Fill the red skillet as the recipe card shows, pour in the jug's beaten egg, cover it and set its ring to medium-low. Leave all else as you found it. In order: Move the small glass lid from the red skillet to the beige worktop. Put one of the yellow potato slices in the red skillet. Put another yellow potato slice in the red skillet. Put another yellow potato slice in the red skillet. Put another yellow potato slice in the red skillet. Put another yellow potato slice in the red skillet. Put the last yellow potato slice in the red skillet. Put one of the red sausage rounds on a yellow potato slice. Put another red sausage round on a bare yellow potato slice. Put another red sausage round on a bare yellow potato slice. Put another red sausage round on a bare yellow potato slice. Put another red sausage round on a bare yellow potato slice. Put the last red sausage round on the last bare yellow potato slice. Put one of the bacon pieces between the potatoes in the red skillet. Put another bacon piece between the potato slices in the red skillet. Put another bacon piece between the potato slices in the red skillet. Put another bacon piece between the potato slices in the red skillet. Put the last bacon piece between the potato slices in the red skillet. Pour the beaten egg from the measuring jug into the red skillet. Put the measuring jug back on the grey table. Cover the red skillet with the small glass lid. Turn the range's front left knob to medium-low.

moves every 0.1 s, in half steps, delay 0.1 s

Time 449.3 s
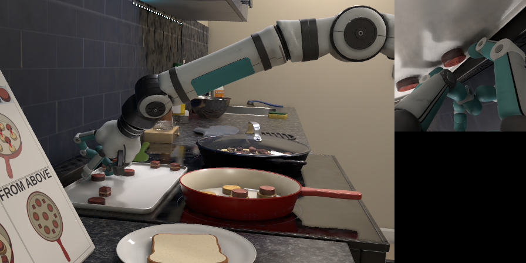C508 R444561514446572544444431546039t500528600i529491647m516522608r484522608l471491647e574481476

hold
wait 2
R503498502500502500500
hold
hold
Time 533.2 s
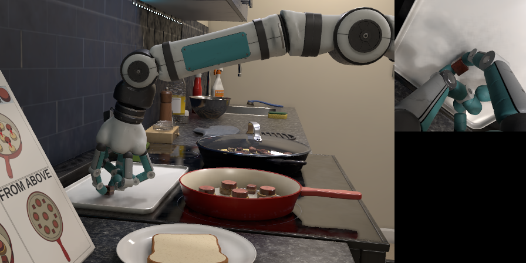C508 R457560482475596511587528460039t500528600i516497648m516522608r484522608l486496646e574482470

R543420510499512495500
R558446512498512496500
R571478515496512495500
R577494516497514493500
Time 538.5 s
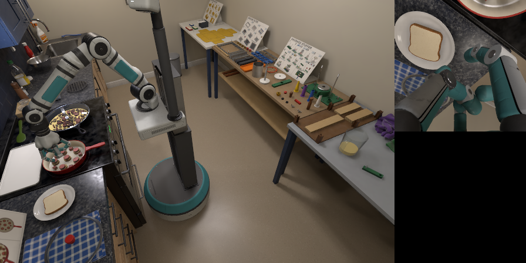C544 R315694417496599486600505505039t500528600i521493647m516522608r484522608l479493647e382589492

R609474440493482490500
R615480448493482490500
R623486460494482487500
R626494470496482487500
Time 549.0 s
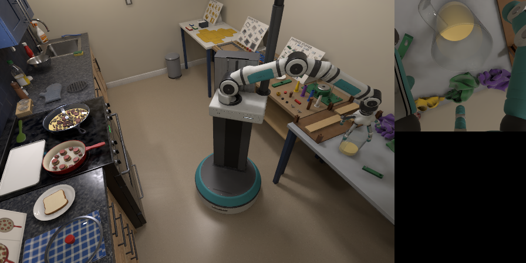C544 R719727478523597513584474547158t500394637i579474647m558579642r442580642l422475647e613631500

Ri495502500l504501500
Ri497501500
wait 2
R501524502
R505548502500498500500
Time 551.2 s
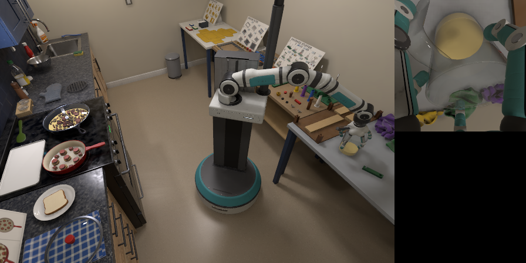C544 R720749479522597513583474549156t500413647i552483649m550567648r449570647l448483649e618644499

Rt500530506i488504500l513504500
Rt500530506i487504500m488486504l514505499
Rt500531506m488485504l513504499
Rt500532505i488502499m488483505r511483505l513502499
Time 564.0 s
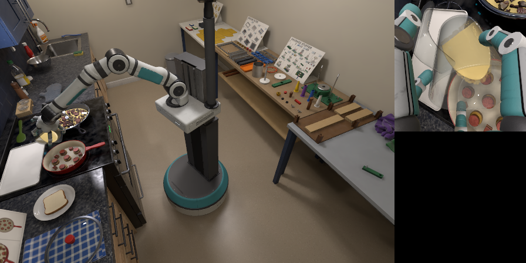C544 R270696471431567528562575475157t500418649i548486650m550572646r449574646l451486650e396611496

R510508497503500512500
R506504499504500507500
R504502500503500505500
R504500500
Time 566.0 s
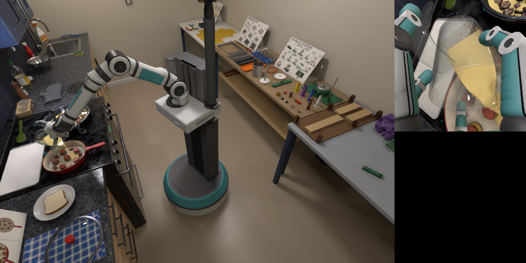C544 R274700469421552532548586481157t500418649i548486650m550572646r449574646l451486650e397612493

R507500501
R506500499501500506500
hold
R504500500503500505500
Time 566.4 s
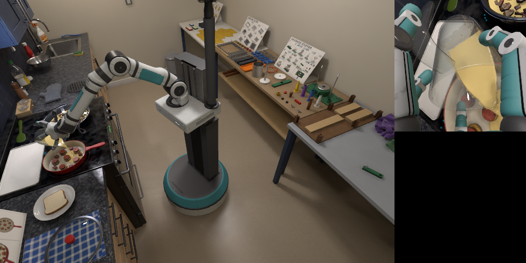C544 R274701469419549532545587481157t500418649i548486650m550572646r449574646l451486650e398612492

R506500499503500505500
R506502499503500505500
R505502502503500505500
R507502501501500506500
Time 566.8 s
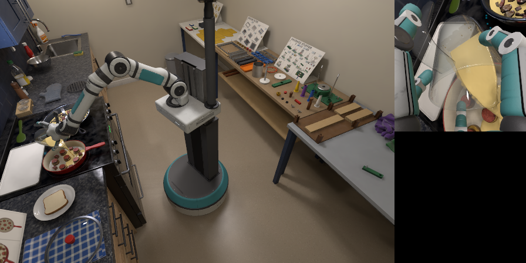C544 R275701469417546533542589483157t500418649i548486650m550572646r449574646l451486650e397613491

R506502499502500508500
R506502499504500507500
R507502501503500505500
R507500501504500507500
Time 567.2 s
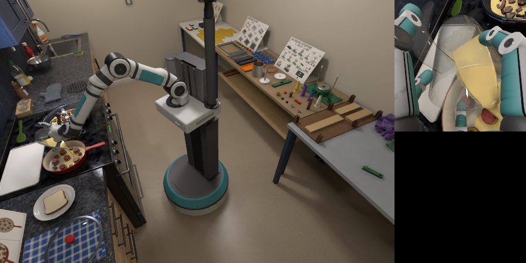C544 R276702468415541534538591484157t500418649i548486650m550572646r449574646l451486650e397613490

R506500499504500509500
R508500498503500510500
R512500497503500512500
R514500497507502514500
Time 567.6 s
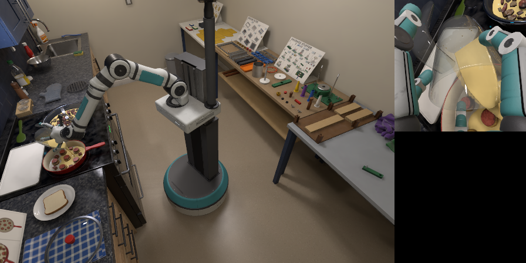C544 R278703468413534535532594487157t500418649i548486650m550572646r449574646l451486650e397615488

R514502497508502516500
R516502497507500519500
R516498497507500519500
R516498497506500517500
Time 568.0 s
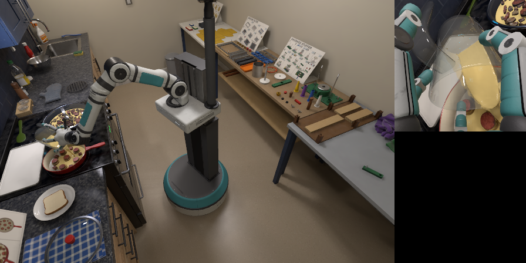C544 R280703467410522537521597491157t500418649i548486650m550572646r449574646l451486650e397617486

R516498497506500517500
R514496497506500517500
R513498496508500516500
R513500496508500516500
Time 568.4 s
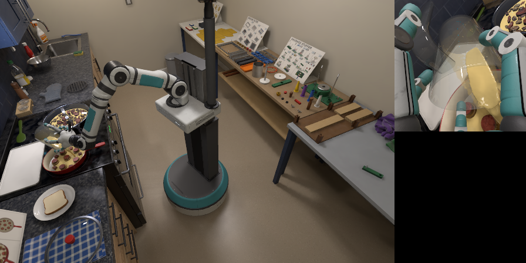C544 R284703465408508537507600497157t500418649i548486650m550572646r449574646l451486650e396621482

R513498498505500515500
R507498501
hold
hold
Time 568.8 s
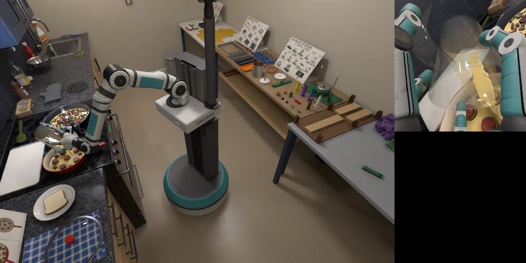C544 R285702465407501538500600499157t500418649i548486650m550572646r449574646l451486650e395623481

hold
hold
hold
hold
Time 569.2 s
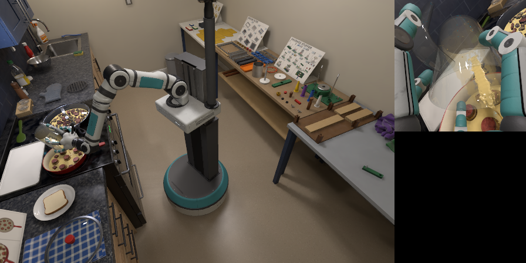C544 R285702465407501538501600499157t500418649i548486650m550572646r449574646l451486650e395623481

hold
hold
hold
hold
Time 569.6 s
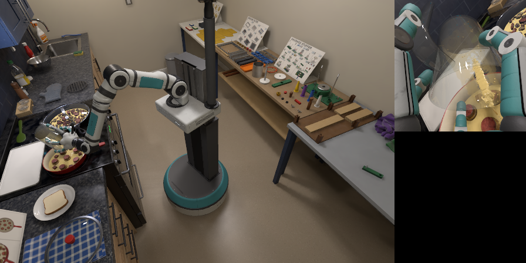C544 R285702465407501538501600499157t500418649i548486650m550572646r449574646l451486650e395623481

hold
hold
hold
hold
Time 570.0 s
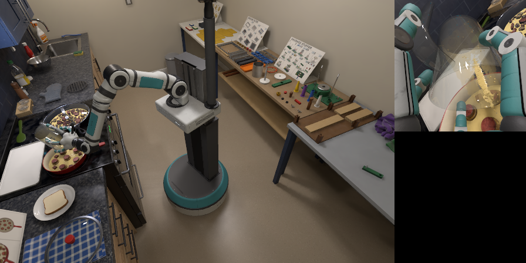C544 R285702465407501538501600499157t500418649i548486650m550572646r449574646l451486650e395623481

hold
hold
hold
hold
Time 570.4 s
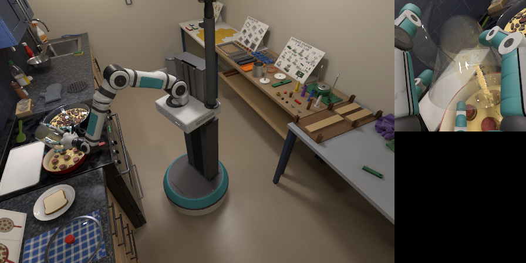C544 R285702465407501538501600499157t500418649i548486650m550572646r449574646l451486650e395623481

hold
hold
hold
hold
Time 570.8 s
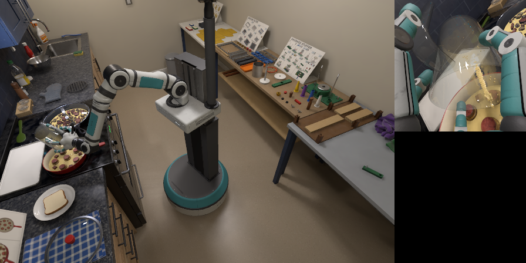C544 R285702465407501538501600499157t500418649i548486650m550572646r449574646l451486650e395623481

hold
hold
hold
hold
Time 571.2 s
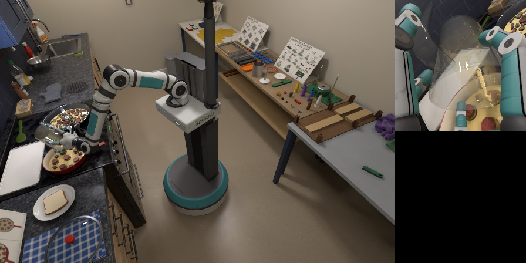C544 R285702465407501538501600499157t500418649i548486650m550572646r449574646l451486650e395623481

hold
hold
hold
hold
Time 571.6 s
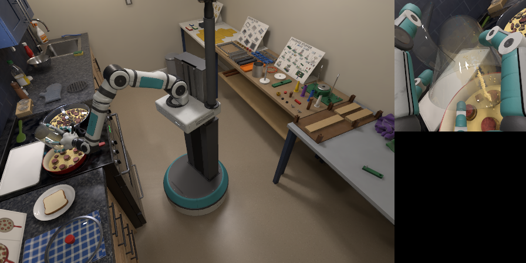C544 R285702465407501538501600499157t500418649i548486650m550572646r449574646l451486650e395623481

hold
hold
hold
hold
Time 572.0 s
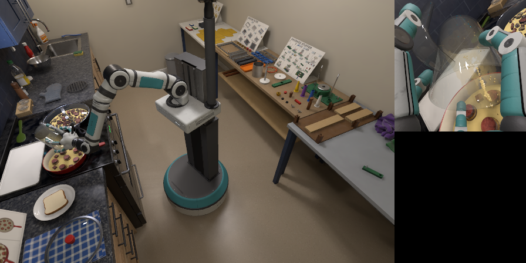C544 R285702465407501538501600499157t500418649i548486650m550572646r449574646l451486650e395623481

hold
hold
hold
hold
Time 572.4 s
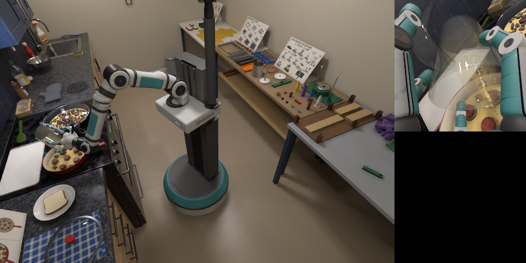C544 R285702465407501538501600499157t500418649i548486650m550572646r449574646l451486650e395623481

hold
hold
hold
hold
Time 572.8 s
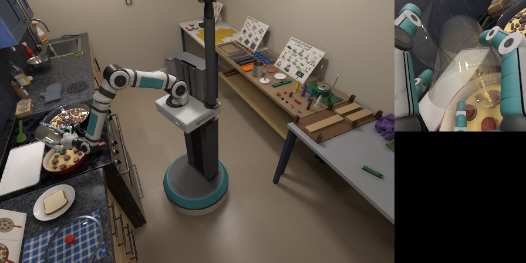C544 R285702465407501538501600499157t500418649i548486650m550572646r449574646l451486650e395623481

hold
hold
hold
hold
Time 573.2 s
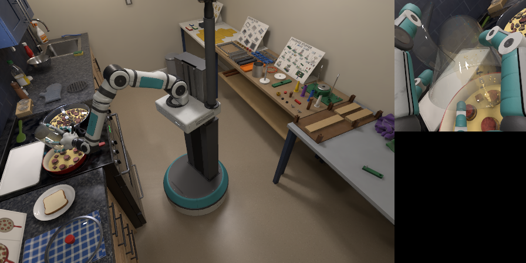C544 R285702465407501538501600499157t500418649i548486650m550572646r449574646l451486650e395623481

R501496502500500500500
R495496504498500492500
R490496507494502483500
R482496513490502476500
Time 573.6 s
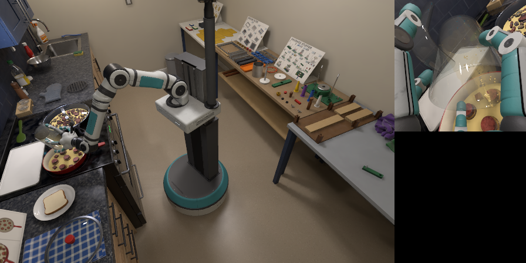C544 R284702465408508538507600497157t500418649i548486650m550572646r449574646l451486650e396621482

R474498515488500470500
R469494515485500465500
R469490515484500463500
R470480517482500460500
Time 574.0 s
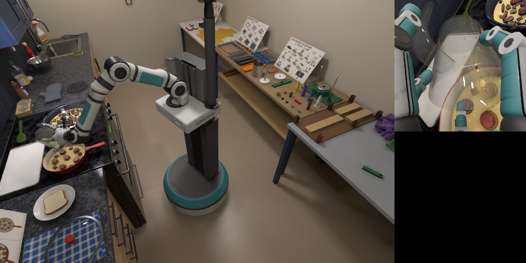C544 R278703468414535536533594487157t500418649i548486650m550572646r449574646l451486650e397615488

R469470518482500458500
R469462515483500461500
R473460513484500463500
R480460510484500463500
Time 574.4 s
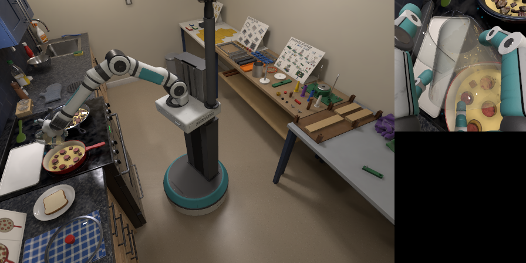C544 R271696471429564530559577476157t500418649i548486650m550572646r449574646l451486650e397611495

R503464501483500461500
R525470492482500460500
R539472485481500456500
R548478479479498452500
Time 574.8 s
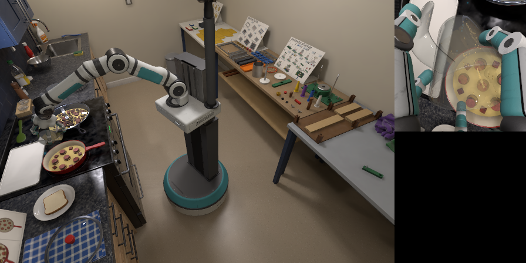C544 R275690469453586520579551467157t500418649i548486650m550572646r449574646l451486650e395611498

R565486455485492465500
R583492428494488483500
R596494413496484493500
R597496411496482493500
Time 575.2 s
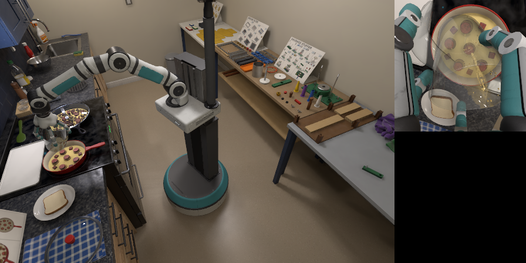C544 R292689454467594510589534471157t500418649i548486650m550572646r449574646l451485650e400607496

R594496410496482493500
R592498411496482493500
R592498411496480493500
R592496411496480493500
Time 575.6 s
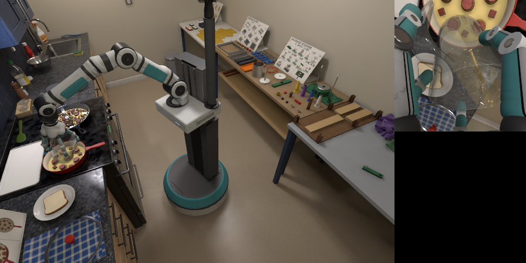C544 R313688433471596503594529484157t500418649i548486650m550572646r449574646l451485650e410602492

R593494412497480490500
R594494414497478490500
R596496420498478492500
R604498425497478490500
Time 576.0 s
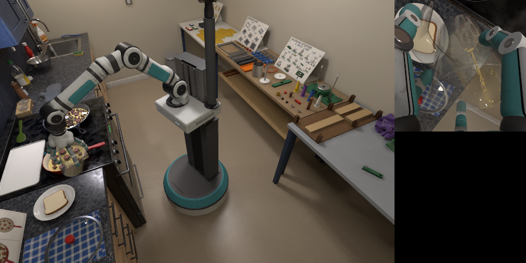C544 R334688413477597498597523499157t500418649i548486650m550572646r449574646l451485650e417600486

R609496436497476490500
R612494443499476489500
R617496452500476491500
R620498459500476491500
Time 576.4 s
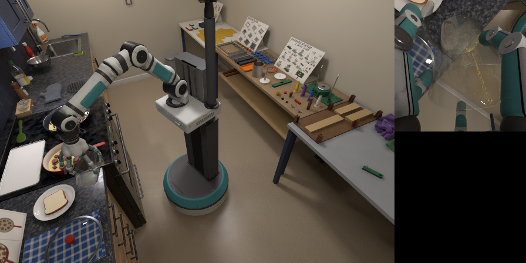C544 R356688401484599494597517515157t500418649i548486650m550572646r449574646l451485650e423598484

R624496466501476488500
R625496468501476488500
R623498469502476490500
R624498471502474490500
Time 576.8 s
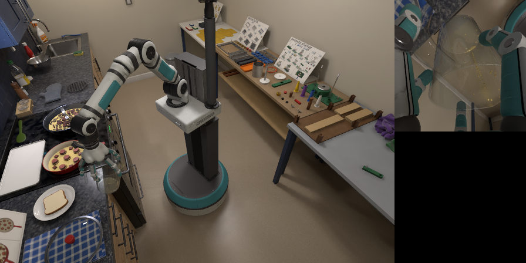C544 R388688391493600493593509535157t500418649i548486650m550572646r449574646l451485650e435595483

R625496474504474489500
R626496481505476491500
R626496490505476491500
R629496499505476491500
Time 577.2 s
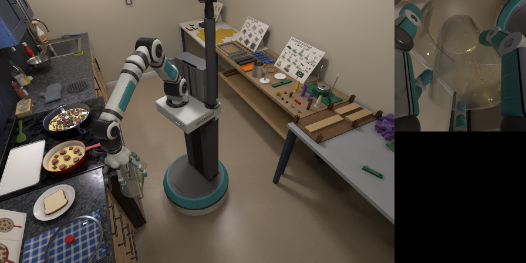C544 R416688386500600496585502553157t500418649i548486650m550572646r449574646l451485650e443594482

R628496511505476491500
R628498520505476491500
R625498528507476492500
R625496532507476492500
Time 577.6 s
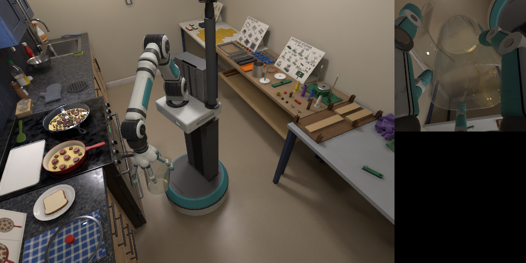C544 R445688390506600501573495568157t500418649i548486650m550572646r449574646l451485650e451591485

R626496534507476492500
R623496538508476494500
R621498543506478495500
R620500550506478495500
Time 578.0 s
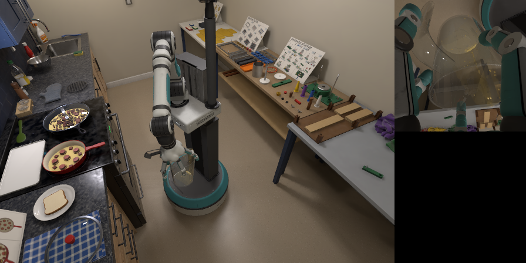C544 R473688398509599508559488580157t500418649i548486650m550572646r449574646l451485650e459589488

R614500560509478496500
R609504569509478496500
R605506578507480496500
R599506585507480496500
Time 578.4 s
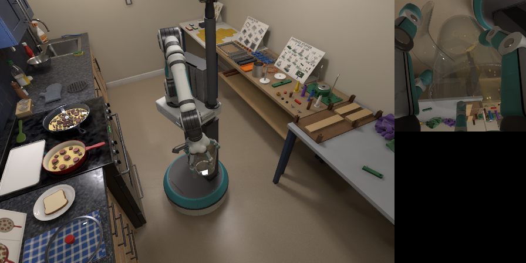C544 R498689413509598515545482588157t500418649i548486650m550572646r449574646l451485650e465588494

R592506589507482496500
R588506588508482498500
R581508585508484498500
R574506578507486496500
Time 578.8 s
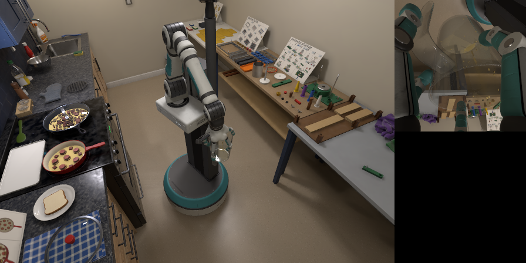C544 R518692432507597521532477592157t500418649i548486650m550572646r449574646l451485650e470586500

R565504569505488497500
R555504558504490500500
R534502537
hold
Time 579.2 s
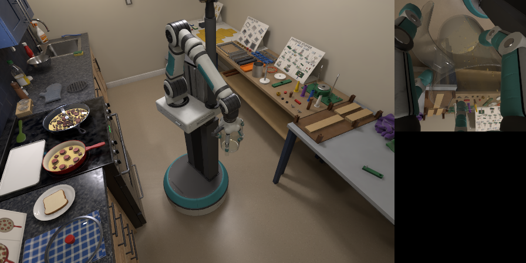C544 R530693444506597525525475593157t500418649i548486650m550572646r449574646l451485650e473586503

R498498501501500497500
hold
hold
hold
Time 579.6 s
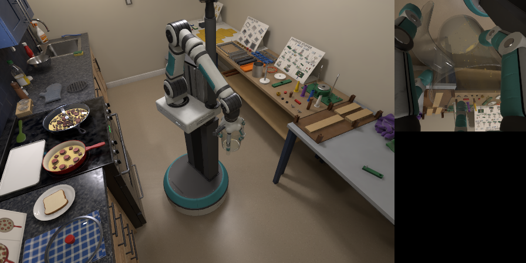C544 R530693444506597525525474593157t500418649i548486650m550572646r449574646l451485650e473586503

B499501501
B498505505
B495510512
B492516518
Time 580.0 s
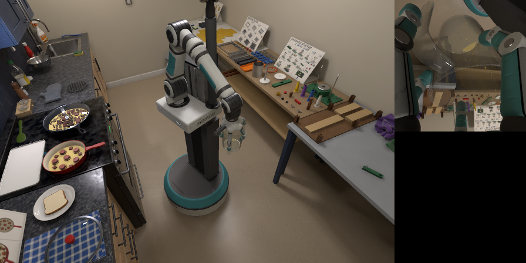C544 R534693445506597525523474594157t500418649i548486650m550572646r449574646l451485650e476586502

B490521524
B487525530
B485529535
B483533540
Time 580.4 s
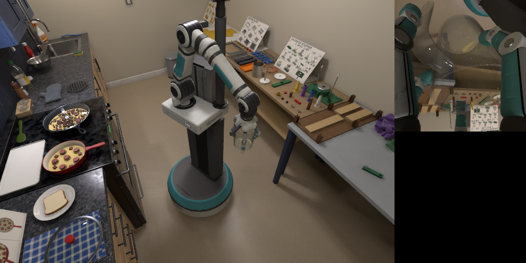C544 R554693447504597526515474595157t500418649i548486650m550572646r449574646l451485650e490586498

B481537543
B480539546
B479540549
B478541550
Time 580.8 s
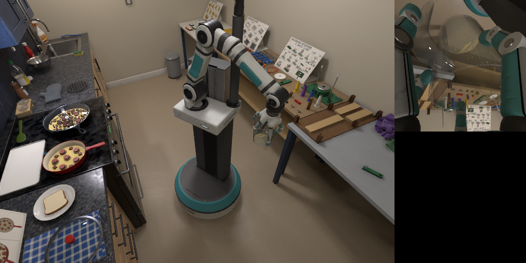C544 R584693453500597526501474597157t500418649i548486650m550572646r449574646l451485650e514586496

B477542550
B478542549
B479540548
B480538546
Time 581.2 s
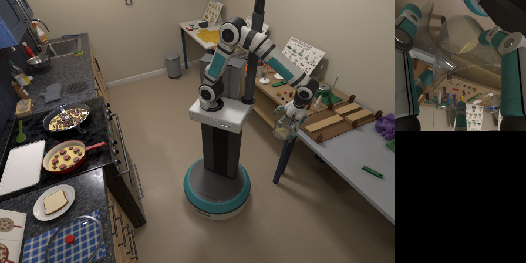C544 R615693466496597525487474596157t500418649i548486650m550572646r449574646l451485650e539586497

B481536543
B483533539
B485529534
B488525529
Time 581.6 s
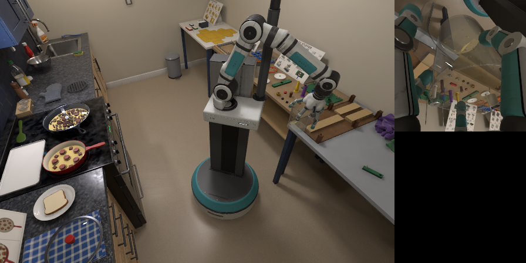C544 R638693479493597525475474593157t500418649i548486650m550572646r449574646l451485650e559586501

B490520524
B493514518
B495509511
hold
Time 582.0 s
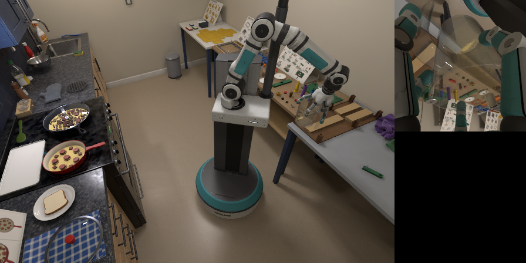C544 R648693486492597524470474592157t500418649i548486650m550572646r449574646l451485650e568586503

hold
hold
hold
hold
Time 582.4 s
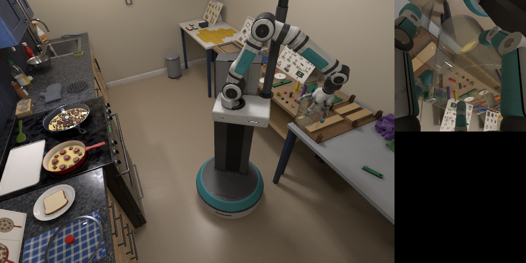C544 R648693486492597524470474592157t500418649i548486650m550572646r449574646l451485650e568586503

hold
hold
hold
hold
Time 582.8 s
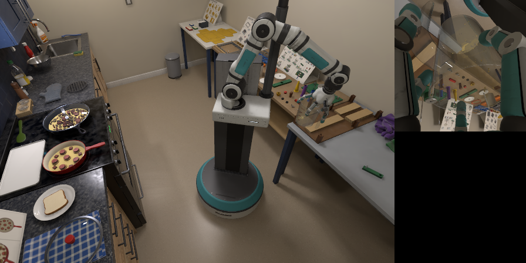C544 R649693486492597524470474592157t500418649i548486650m550572646r449574646l451485650e568586503

R525510497498510501500
R556522492496522500500
R578530491496534500500
R587534491496542500500
